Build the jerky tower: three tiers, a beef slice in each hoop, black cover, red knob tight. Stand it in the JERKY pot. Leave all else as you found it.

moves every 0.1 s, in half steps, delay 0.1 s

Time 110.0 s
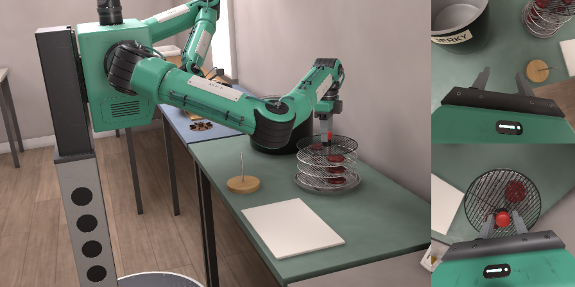C520 R578628605500600501526499597042e527585527 L502622652557582494490500400060e488529733

R498498501500378500500e508478500
R498496501500378500500
R498496501500380500500
R496498501500378500500
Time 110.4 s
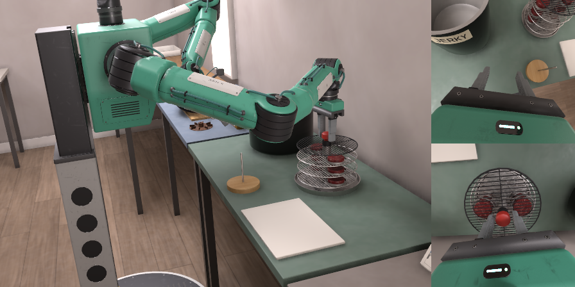C520 R578628605500600501441500581042e528581526 L502622652557582494490500400060e488529733

R498498501500380500500
R498498501500378500500e507480502
R499498502500378500500
R498496501502378499500
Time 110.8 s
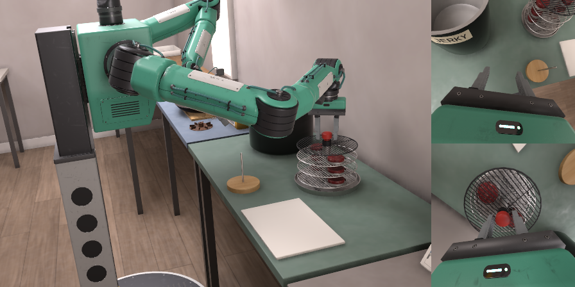C520 R578627605500600500400500506042e529578526 L502622652557582494490500400060e488529733

R496498501500380500500
R498496501499380498500
R498496501502378499500e504484501
R498498501502378499500
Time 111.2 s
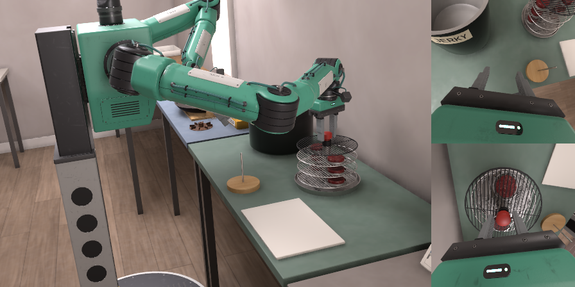C520 R578627605500600501432500427042e529575525 L502622652557582494490500400060e488529733

R498498501500378500500
R496498501500378500500
R496498501500378500500
R498498501501380498500e505486503
